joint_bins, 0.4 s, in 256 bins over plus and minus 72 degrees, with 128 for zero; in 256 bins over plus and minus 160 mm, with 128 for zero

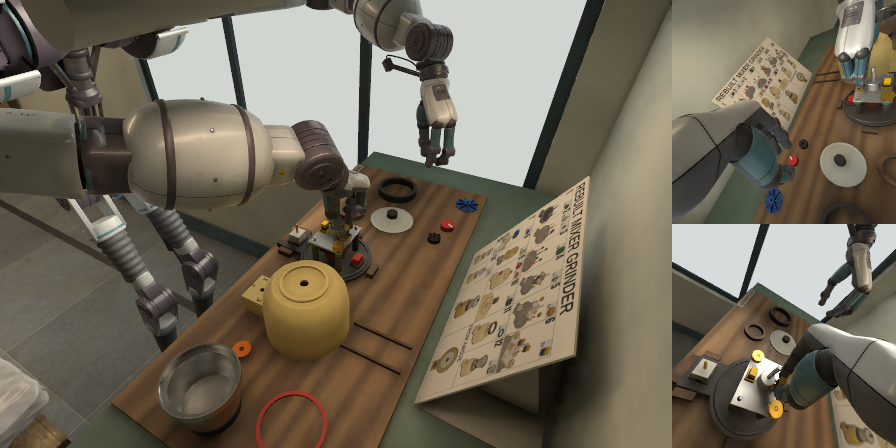R joints 107 30 -105 89 110 -42 -34, 723 43 129, 1 0 -100, 14 99 0, 3, tips 22 41 153, 24 71 155, 9 56 78. L joints 115 55 -108 85 108 -44 -21, 808 306 196, -1 1 -100, -72 70 1, 27, tips 21 -34 153, 34 -81 155, 9 -82 154. Torso joints 518. Base. Camera 1026 -507 629, -40 67 -62, 87 50 -2

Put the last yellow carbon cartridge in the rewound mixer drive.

127 128 128 128 127 129 129 0 128 128 128 128 128 128 128 128 128 128 128 128 128 128 128 128 58 128 128 128 128 128 128 128 128 128 128 128 128 128
